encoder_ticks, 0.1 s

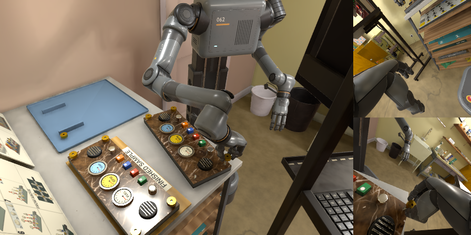R joints 36 37 -22 86 83 -94 -70, 565 -177 950, 0 1 -100, -23 97 1, 18, tips 16 26 123, 25 61 125, 6 61 124, -13 42 57. L joints -52 17 -9 132 32 -47 -37, 252 250 782, 0 0 -100, -87 50 0, 80, tips 17 2 123, 28 -94 124, 6 -95 125, -17 -96 121. Torso joints 737. Base. Camera 1065 -492 1533, -77 20 -60, 24 97 1
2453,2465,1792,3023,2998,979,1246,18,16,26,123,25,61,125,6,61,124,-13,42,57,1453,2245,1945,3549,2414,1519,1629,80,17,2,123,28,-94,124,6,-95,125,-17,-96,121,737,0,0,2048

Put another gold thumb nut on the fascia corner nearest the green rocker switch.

2446,2467,1793,3026,2997,982,1243,4,18,47,117,24,51,121,6,52,120,-13,41,57,1453,2245,1945,3549,2414,1519,1629,80,16,1,123,28,-94,124,6,-95,125,-16,-95,121,737,0,0,2048
